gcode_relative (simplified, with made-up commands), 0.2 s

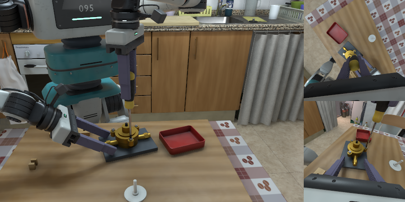R 415 -54 43, 13 79 -60, 99 -16 0, 76. L 464 -1 214, 1 0 -100, 68 -73 1, 28. Base. Camera 1007 -244 484, -77 45 -45, 50 87 0

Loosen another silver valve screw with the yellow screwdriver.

T2 G91 G1 X0.6 Y-0.2 Z4.0 A0.1 B0.3 C1.4 S0.0
